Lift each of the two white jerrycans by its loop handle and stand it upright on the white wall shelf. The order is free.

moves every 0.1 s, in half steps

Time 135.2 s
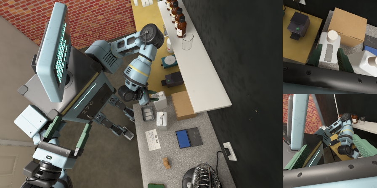C564 R418598272524509597597505475110e369661209 L477695330564574518527500404038e483624378

L500502500500500500497
L500500500
L500500500500500500465
hold
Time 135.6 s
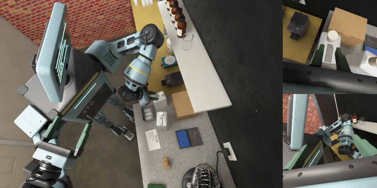C564 R418598272524509597597505475110e369661209 L477695330564574518527500404021e483624378

hold
hold
hold
hold
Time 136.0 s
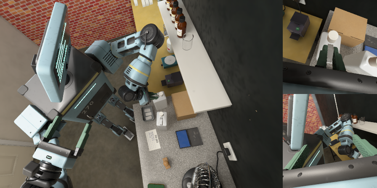C564 R418598272524509597597505475110e369661209 L477695330564574518527500404013e483624378

L500494500
L500486500
L500468500
L500448500500502498500
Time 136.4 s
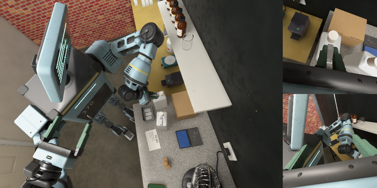C564 R418598272524509597597505475110e369661209 L478693331564575518527500404013e483622380

L500424502500506498500e488466533
L503408508498508498500
L506398517498508496500
L509394523500510496500e468446569
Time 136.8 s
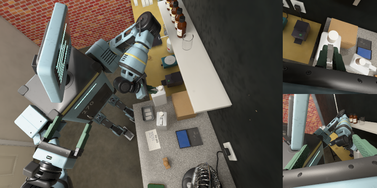C564 R418598272524509597597505475110e370661209 L478675333565575515522500402013e479614390

L511392529500512498500e459446580
L512392536498512498500e450448589
L512394540498512498500e444456588
L512394540500512498500e444466582
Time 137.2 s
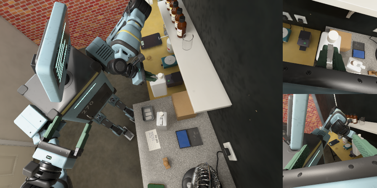C564 R418598272524509597597505475110e369661209 L481652340566575509513500401013e469603408

L512392538500514496500e445474576
L512390538498514496500e444480568
L512392540498512498500e441480562
L512392540498512498500e446484550
